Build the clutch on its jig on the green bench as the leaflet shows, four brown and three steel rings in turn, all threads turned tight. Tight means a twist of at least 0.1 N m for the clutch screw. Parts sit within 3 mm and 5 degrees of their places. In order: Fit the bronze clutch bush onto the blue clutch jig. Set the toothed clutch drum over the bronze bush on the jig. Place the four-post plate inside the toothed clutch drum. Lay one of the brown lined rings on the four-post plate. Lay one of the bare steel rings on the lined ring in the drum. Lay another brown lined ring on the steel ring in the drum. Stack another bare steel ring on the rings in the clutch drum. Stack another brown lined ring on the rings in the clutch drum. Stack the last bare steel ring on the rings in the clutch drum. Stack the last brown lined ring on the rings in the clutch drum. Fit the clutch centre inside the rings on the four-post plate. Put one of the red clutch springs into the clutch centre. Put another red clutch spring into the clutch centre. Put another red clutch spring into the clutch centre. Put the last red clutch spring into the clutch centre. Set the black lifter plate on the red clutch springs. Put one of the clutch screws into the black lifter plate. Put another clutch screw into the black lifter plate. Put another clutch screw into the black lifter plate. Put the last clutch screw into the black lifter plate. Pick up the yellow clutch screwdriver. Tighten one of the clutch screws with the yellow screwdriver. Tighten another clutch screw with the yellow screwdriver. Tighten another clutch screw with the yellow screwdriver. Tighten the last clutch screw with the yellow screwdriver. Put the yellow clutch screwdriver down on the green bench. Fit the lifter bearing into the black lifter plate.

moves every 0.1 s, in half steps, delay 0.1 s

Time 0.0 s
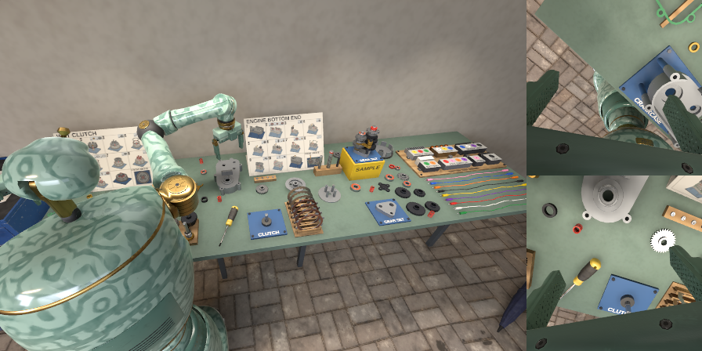C542 R465655462500600500574500567110e398615442 L304649374501600500574499567110e278602307

hold
R501498498
R505496497500502497500
R514490493500508494500
R522484490498512490500 L501498498
R530476483497516485500e509524511
R535468480497522479500e514534514
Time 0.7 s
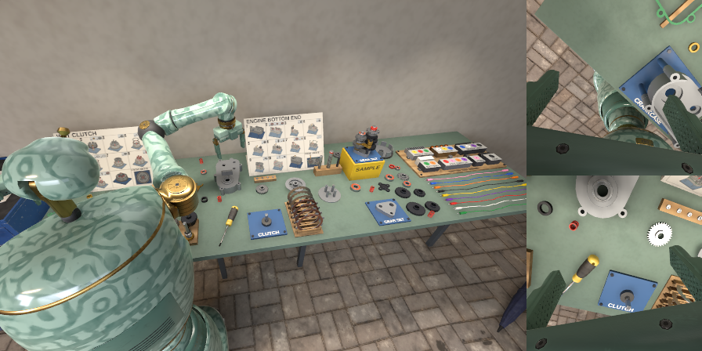C542 R468653461504600499577498563110e399616443 L304649374501600500574499567110e278602307

R539460475497526476500e514536514
R539450473496530471500e517536514
R540440468498534465500e517542514
R534432466499538460500e523550516
R528424464500542456500e528554516
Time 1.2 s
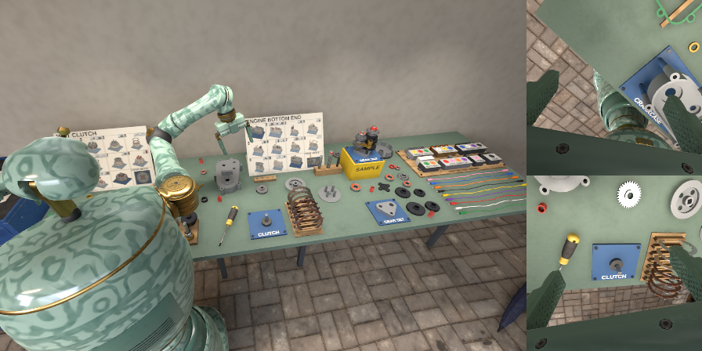C542 R477641454527596493588479543110e403625446 L304649374501600500574499567110e278602307

R515416463503544450500e528558513
R502410463506544443500e532562511
R484408466510544438500e538568511
R465408470515544432500e543568508
R445414475518542426500e547570503
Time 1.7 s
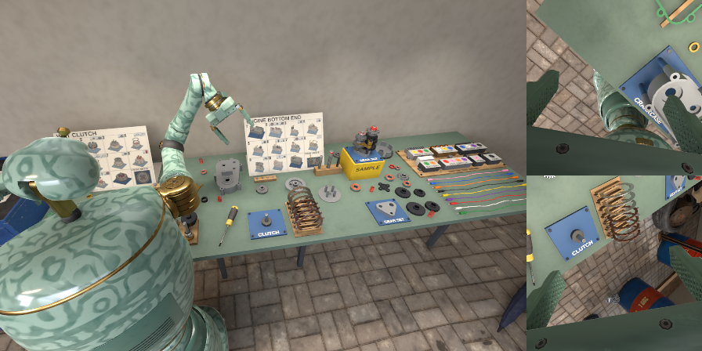C542 R480619445563575480578438508110e411640450 L304649374501600500574499567110e278602307

R426424479523538420500e550570500
R406436481538534417500e545562496
R392450477570530417500e528544495
R389468459600530422500e512528495
R405498420612544435500e504518495
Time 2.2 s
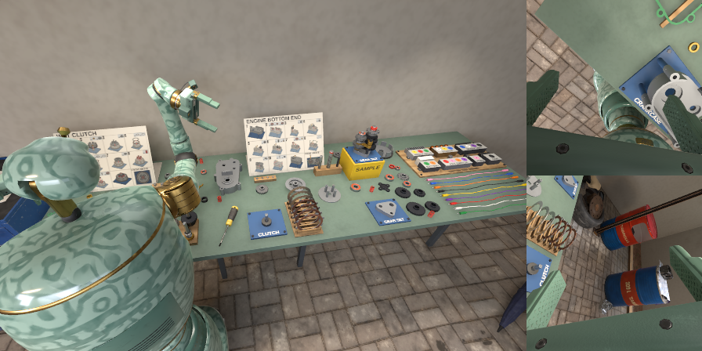C542 R459601440591528471516409462110e421656449 L304649375501600500574499567110e278602307

R432528385609564458500
R448548372597578477500
R441558377587586484500
R401546391556592490500
R347522405518586510500e505472509
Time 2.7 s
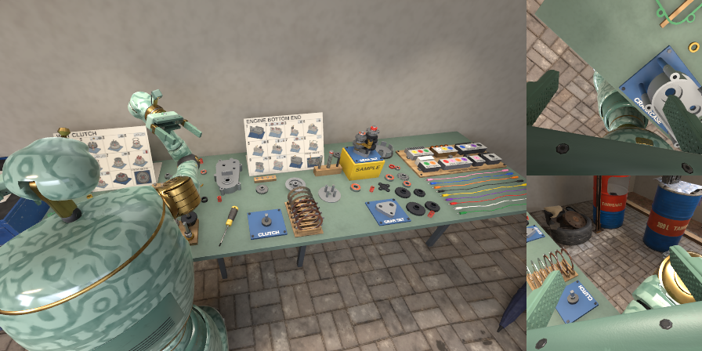C542 R440608414577530444449475417110e423658449 L304649374501600500574499567110e278602307

R331520418511564527500e507442519
R348542435527542533500e512424523
R370566456541530535500e516422521
R385578482546522536500e520424517
R398582506548516536500e521430512
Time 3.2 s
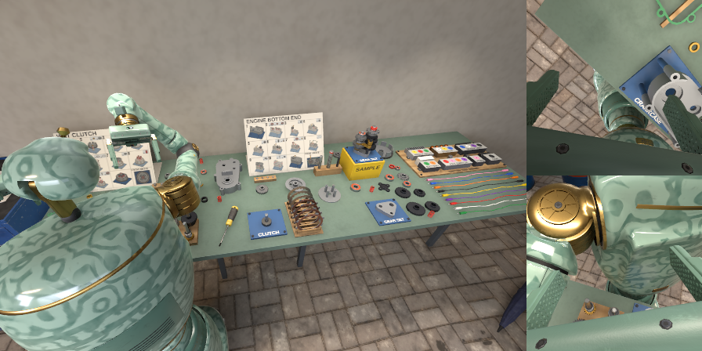C542 R403618394535555424419478446110e424645453 L304649374501600500574499567110e278602307

R410580529551512533500e524434509
R423576548552508531500e522440505
R439568561551504527500e526446503
R449558570549500523500
R461548574547496519500
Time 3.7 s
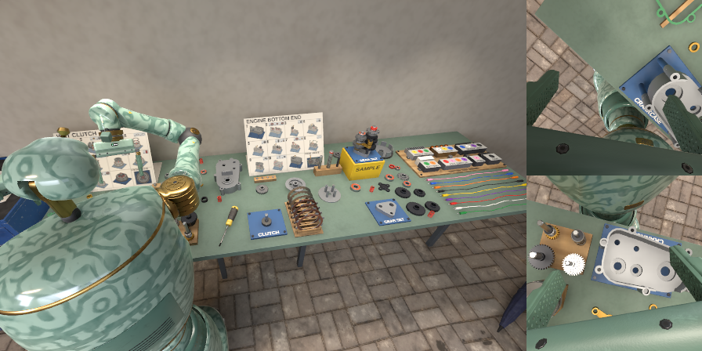C542 R381639402511588454420480444110e429629455 L304649374501600500574499567110e278602307

R471538572544494513500
R479530569539494512500
R486520564533494510500
R491514555529494506500
R495510543523496504500
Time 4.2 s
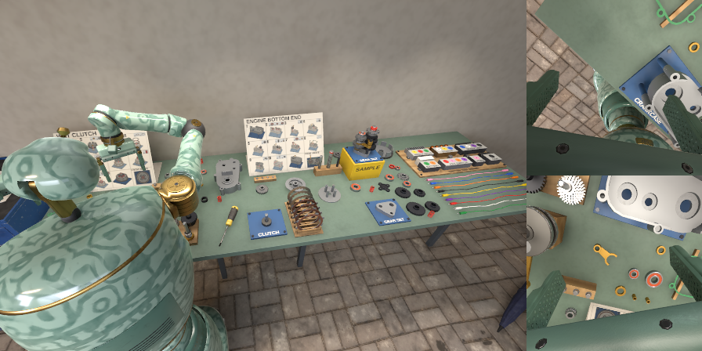C542 R373649420502599487424493435110e434621455 L304649374501600500574499567110e278602307

R497506531516496503500
R499502520512498502500
hold
hold
hold
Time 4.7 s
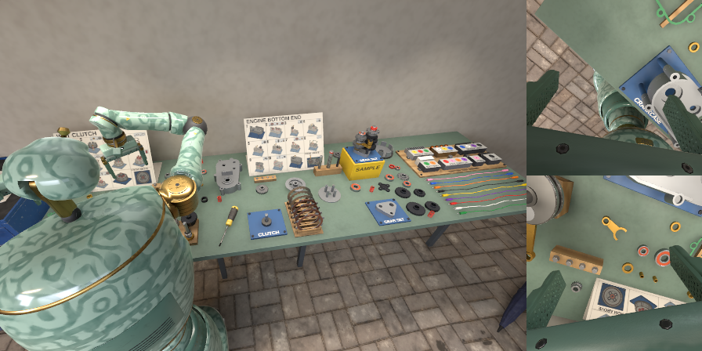C542 R372651427500600500426500433110e436618454 L304649374501600500574499567110e278602307

hold
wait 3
L484506510503500503460
L467516524508502506460
L442528540512502513460
L427536553516502516474
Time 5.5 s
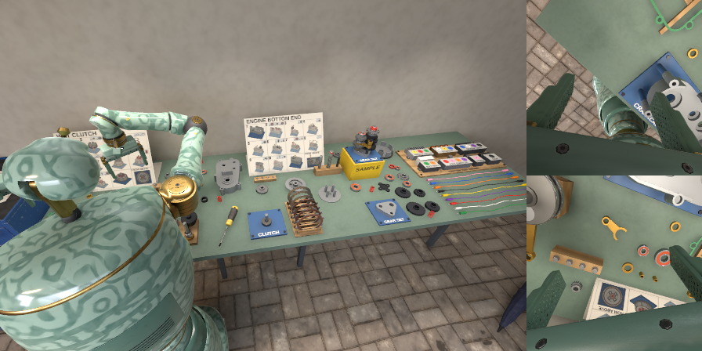C542 R373651427500600500426500433110e436618454 L301650377499600503574499567070e277604307

L414540561520504517500
L410542563521504518500
L412540562520504520500
L420536558519504518500
L439528545517502514500
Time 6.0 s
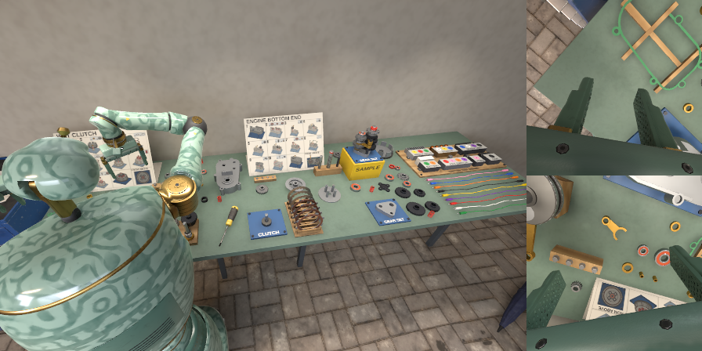C542 R372651427500600500426500433110e436618454 L280661392485597518576500565044e274616311

L460518529512502510500
L480508515
hold
hold
hold
